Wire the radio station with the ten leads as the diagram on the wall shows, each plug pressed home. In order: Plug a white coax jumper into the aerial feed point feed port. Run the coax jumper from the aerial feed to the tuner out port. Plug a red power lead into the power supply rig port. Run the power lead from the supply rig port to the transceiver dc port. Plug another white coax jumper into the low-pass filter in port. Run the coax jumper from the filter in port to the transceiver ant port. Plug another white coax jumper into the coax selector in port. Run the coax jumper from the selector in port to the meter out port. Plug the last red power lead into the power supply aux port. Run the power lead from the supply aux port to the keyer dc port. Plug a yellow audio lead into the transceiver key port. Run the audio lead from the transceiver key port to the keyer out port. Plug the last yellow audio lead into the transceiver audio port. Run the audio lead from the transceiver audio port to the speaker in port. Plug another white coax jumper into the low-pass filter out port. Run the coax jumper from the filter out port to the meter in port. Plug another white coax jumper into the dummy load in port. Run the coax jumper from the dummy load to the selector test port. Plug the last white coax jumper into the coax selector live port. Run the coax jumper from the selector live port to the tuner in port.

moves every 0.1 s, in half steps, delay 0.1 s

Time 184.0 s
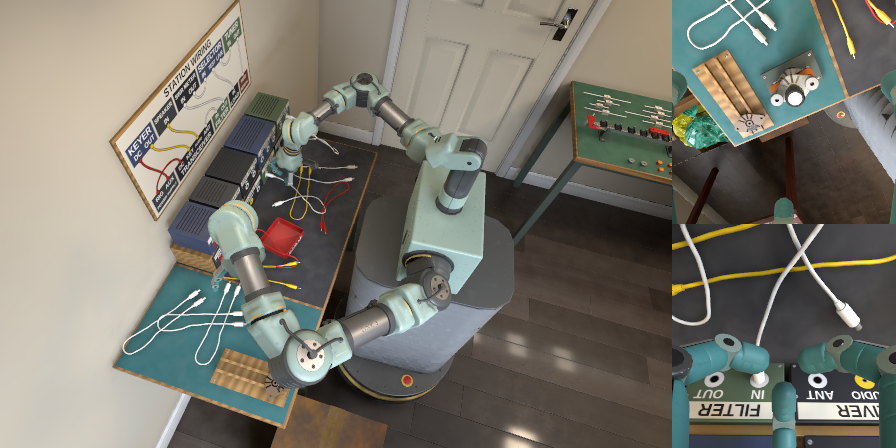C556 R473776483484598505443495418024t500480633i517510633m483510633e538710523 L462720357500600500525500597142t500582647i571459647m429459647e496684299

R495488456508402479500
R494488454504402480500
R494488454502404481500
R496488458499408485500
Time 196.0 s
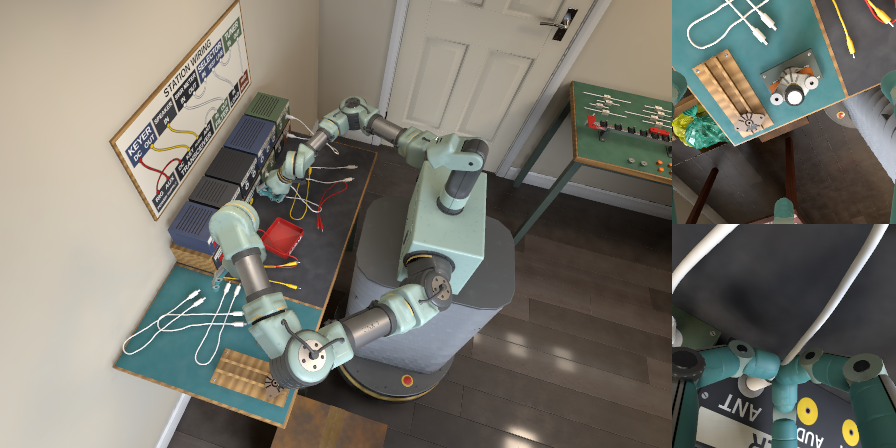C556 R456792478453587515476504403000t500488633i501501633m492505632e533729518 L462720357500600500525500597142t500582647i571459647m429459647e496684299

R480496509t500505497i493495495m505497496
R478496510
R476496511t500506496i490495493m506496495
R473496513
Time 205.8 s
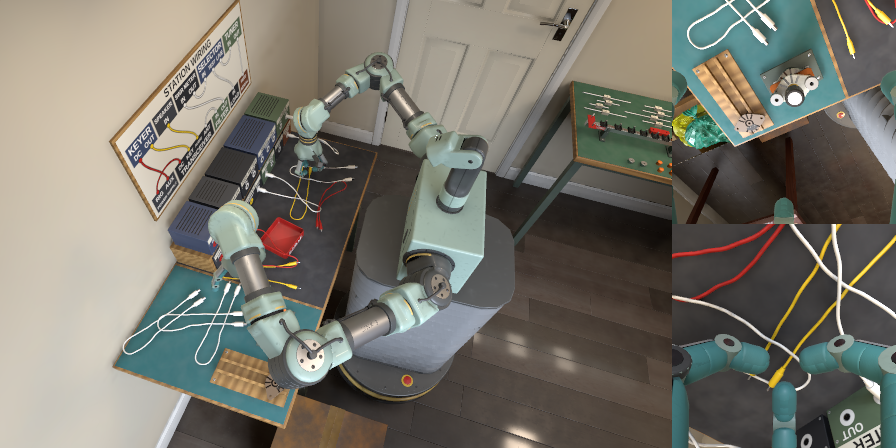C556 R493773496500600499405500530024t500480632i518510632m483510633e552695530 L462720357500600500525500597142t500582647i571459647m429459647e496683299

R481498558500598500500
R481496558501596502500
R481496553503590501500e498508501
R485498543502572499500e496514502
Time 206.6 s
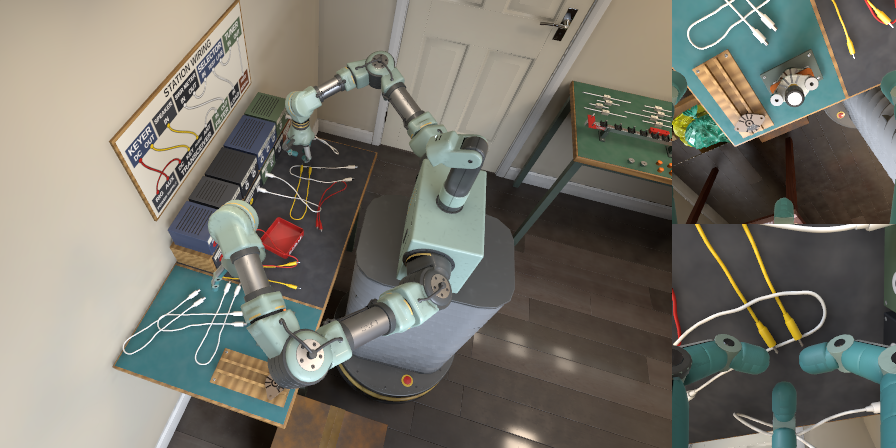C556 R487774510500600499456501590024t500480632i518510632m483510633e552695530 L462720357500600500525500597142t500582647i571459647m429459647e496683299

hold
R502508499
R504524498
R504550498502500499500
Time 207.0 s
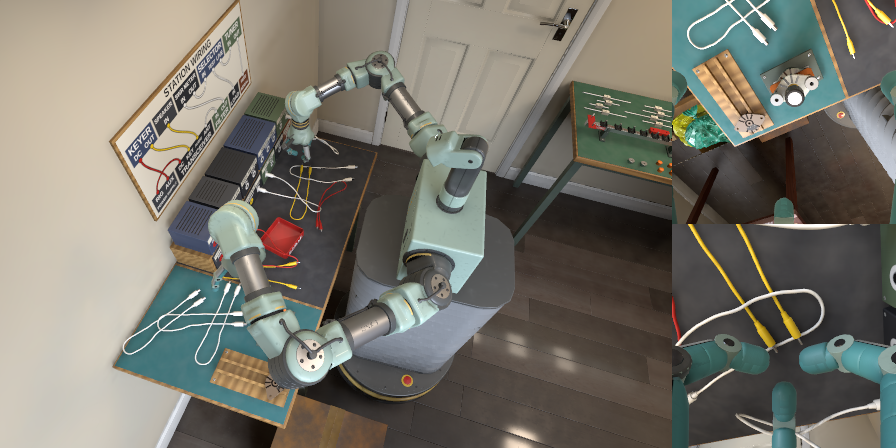C556 R487775510500600500456500590024t500480632i518510632m483510633e552696530 L462720357500600500525500597142t500582647i571459647m429459647e496683299

R505570497
R504580498501502502500
R504580500
R504568500
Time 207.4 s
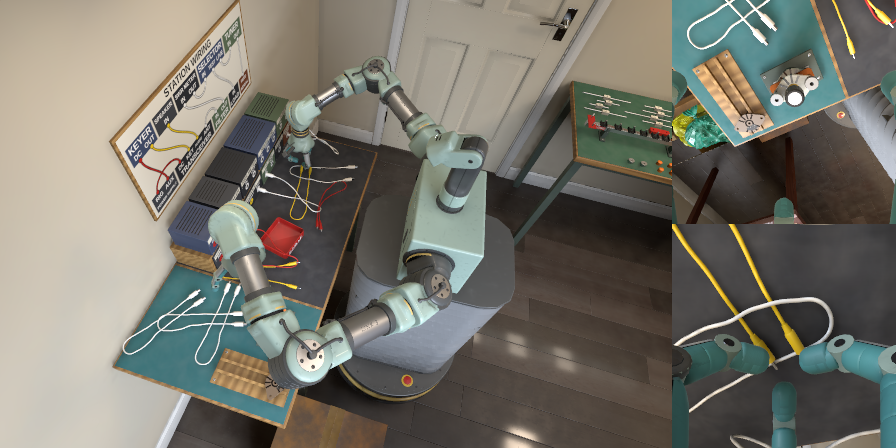C556 R487786510500600500457500590024t500480632i518510632m483510633e550702530 L462720357500600500525500597142t500582647i571459647m429459647e496683299

R504552500
R504538498
R501528497
R501520497
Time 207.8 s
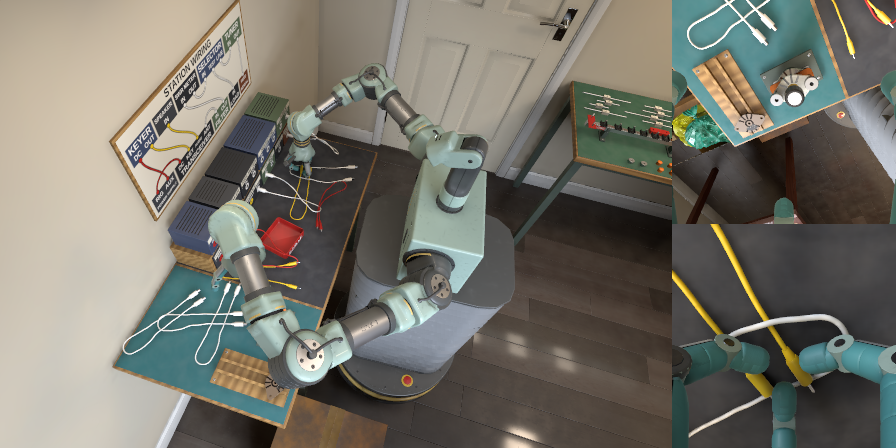C556 R488796510500600500457500590024t500480632i518510632m483510633e549707530 L462720357500600500525500597142t500582647i571459647m429459647e496683299

R502514499
hold
hold
hold
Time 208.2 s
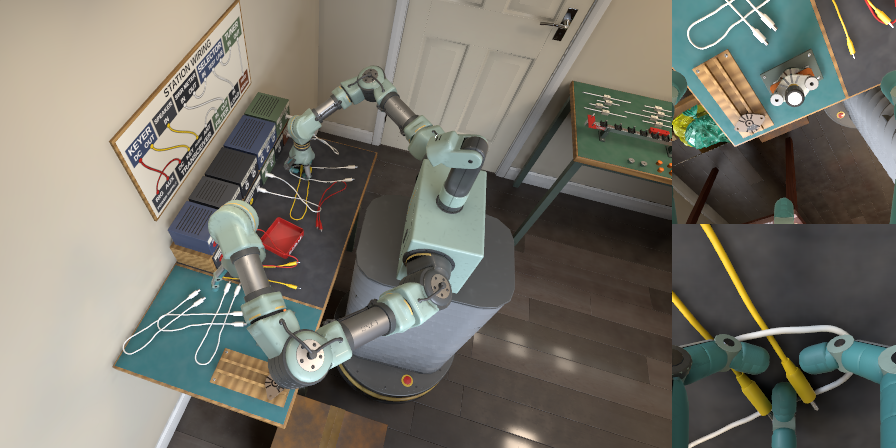C556 R488798510500600500457500590024t500480632i518510632m483510632e548708530 L462720357500600500525500597142t500582647i571459647m429459647e496683299

hold
Rt500505500i496498500m504497500
hold
Ri496498500
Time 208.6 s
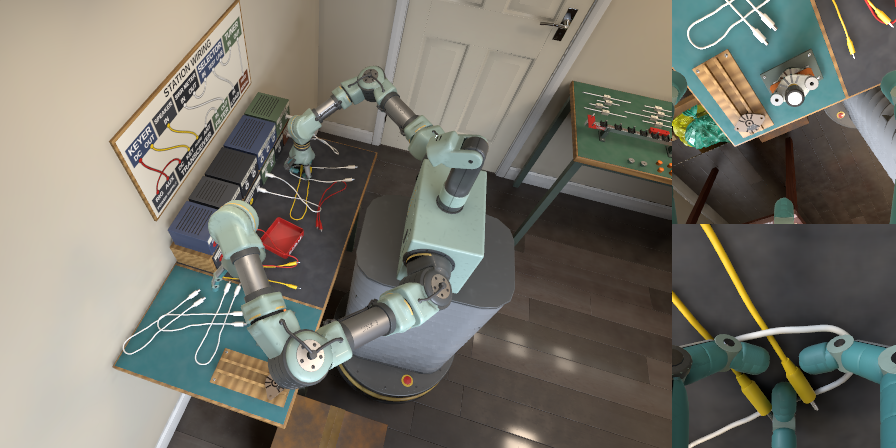C556 R488798510500600500457500590020t500482632i516510632m485509632e548708530 L462720357500600500525500597142t500582647i571459647m429459647e496683299

Rt500504500i496497500m504498500
Rt500504500i496497500m504498500
Ri501500500m504498500
Rt500504500m505498500
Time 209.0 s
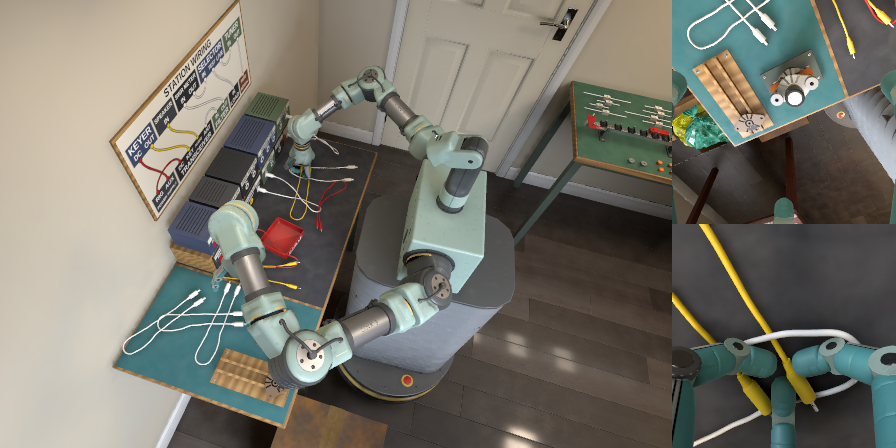C556 R488798510499600500457500590011t500487633i513507633m488506633e549708530 L462720357500600500525500597142t500582647i571459647m429459647e496683299

Rt500504500i501501500m505498500
Rt500505500m505498500
Rt500505500m505498500
Rt500505500m505497500
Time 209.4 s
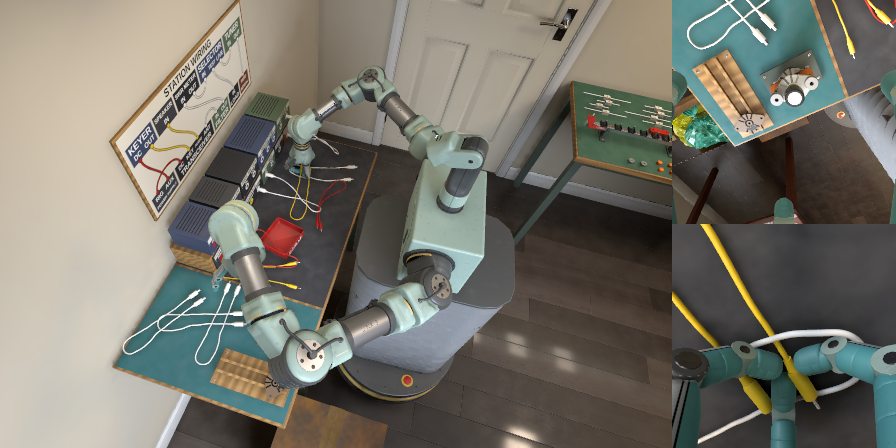C556 R488798510499600500457500590007t500491633i515508633m491505633e549708530 L462720357500600500525500597142t500582647i571459647m429459647e496683299

Rt500505500m505497500
Rt500505499m506497499
Rt500506499
Rm507496498
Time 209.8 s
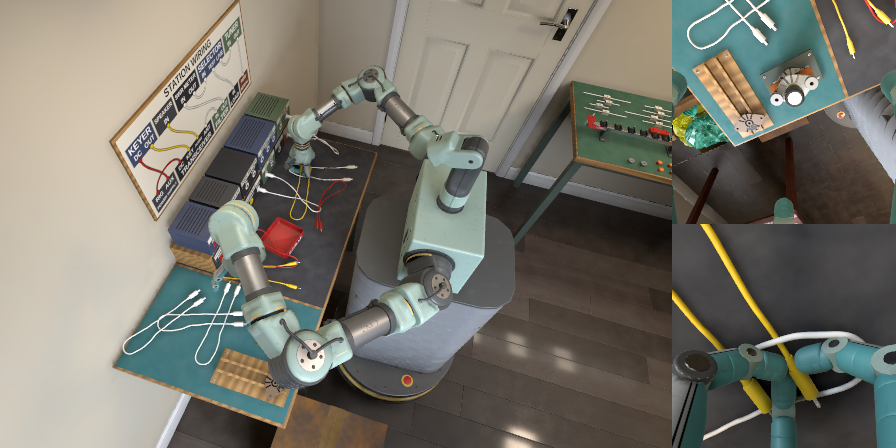C556 R488798510499600500457499590005t500494634i516508633m493504634e549708530 L462720357500600500525500597142t500582647i571459647m429459647e496683299

hold
hold
Rt500504497i497499498m505497496
Rt500506495i494497496m507495494
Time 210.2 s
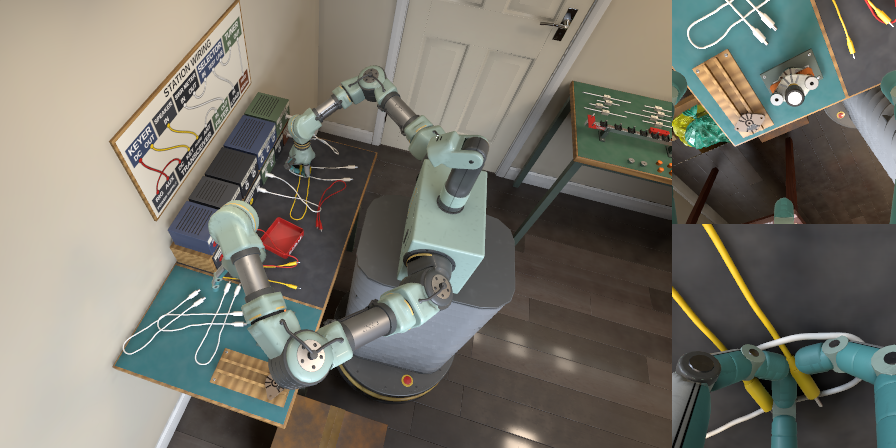C556 R488797510499600500457500590005t500495635i516509634m493505635e549708530 L462720357500600500525500597142t500582647i571459647m429459647e496683299

Rt500508494i492496495m510494492
R502500499t500509494i491495495m511493492
R502494499i492496495
R502484499
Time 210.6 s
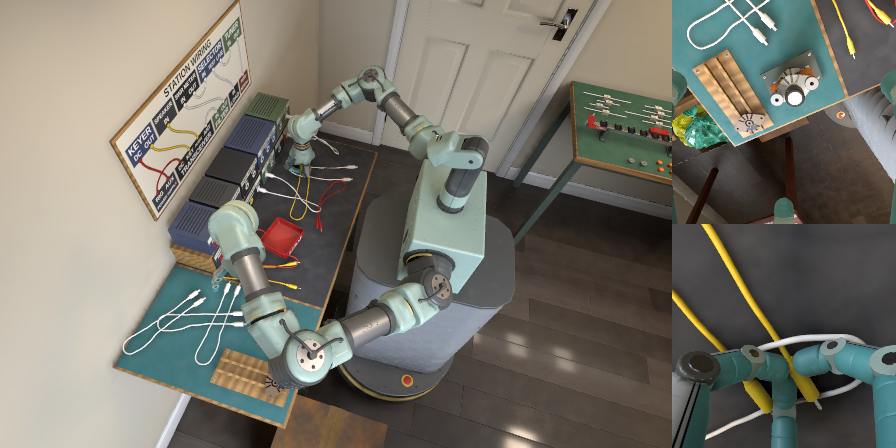C556 R488798510500600500457500590003t500496634i514508633m492505634e548708530 L462720357500600500525500597142t500582647i571459647m429459647e496683299

R503472501
R503458501
R502452499
R502456499
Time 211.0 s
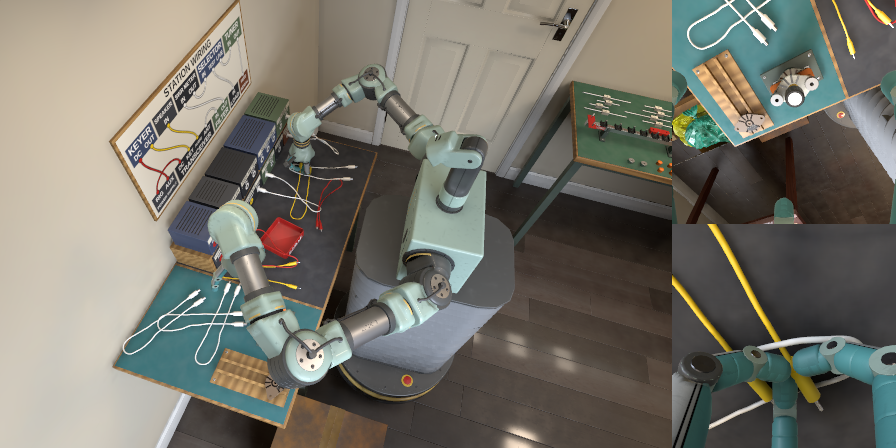C556 R488793510500600500457500590002t500497634i514508633m493505634e550705531 L462720357500600500525500597142t500582647i571459647m429459647e496683299

R502472499
hold
hold
hold
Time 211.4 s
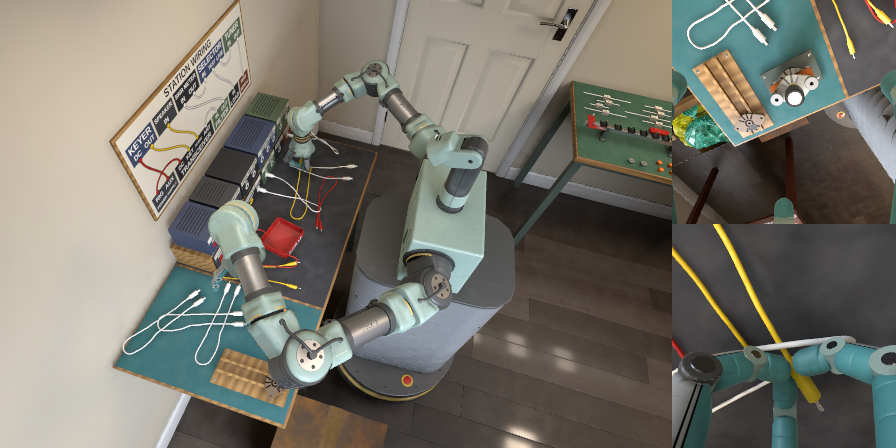C556 R488789510500600500457500590002t500497634i514508633m493505634e550703531 L462720357500600500525500597142t500582647i571459647m429459647e496683299

R511496495
R524496491
R544496486
R556498482
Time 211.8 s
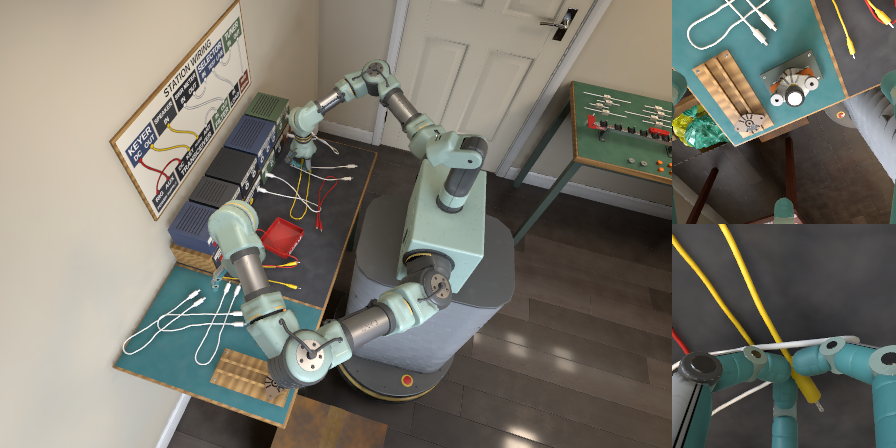C556 R491789509499600500457499590002t500497634i514508633m493505634e553703532 L462720357500600500525500597142t500582647i571459647m429459647e496683299

R558508482499500498500
R548518484e523518511
R538530487e512532507
R528536489e511542508
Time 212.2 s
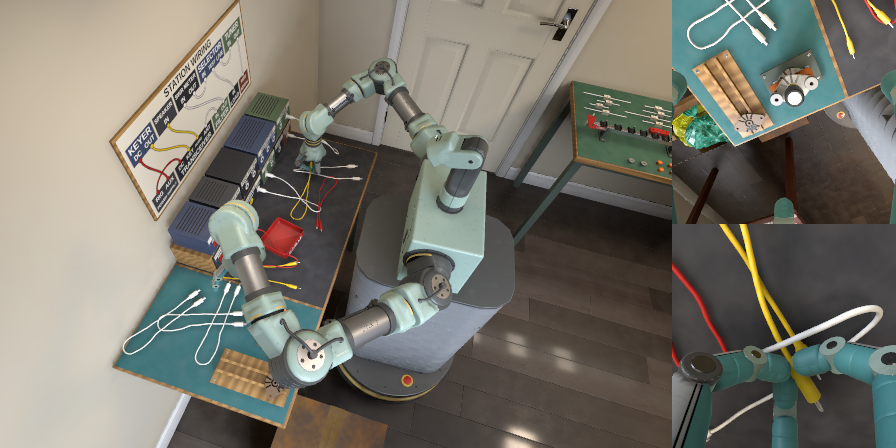C556 R500793506500600500457500590002t500497634i514508633m493505634e558705534 L462721357500600500525500597142t500582647i571459647m429459647e496684299

R519528493e508534507
R514520496
R510510498
R505504497
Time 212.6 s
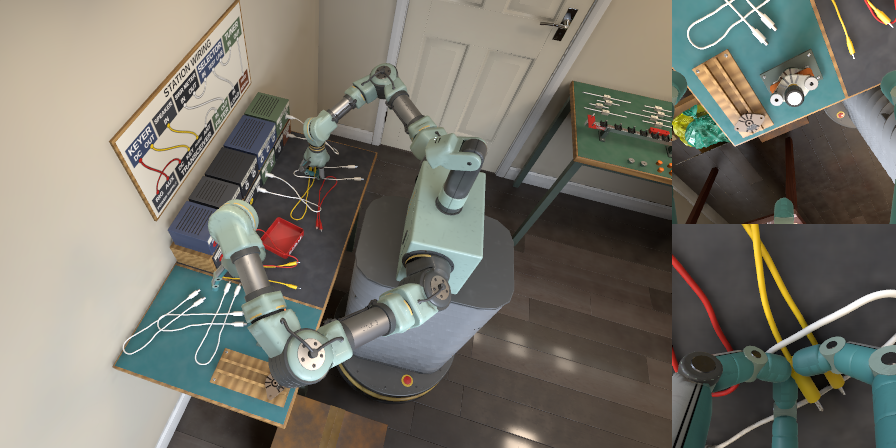C556 R502796505500600500457500590002t500497634i514508633m493505634e559710536 L462720357500600500525500597142t500582647i571459647m429459647e496684299

hold
hold
hold
hold
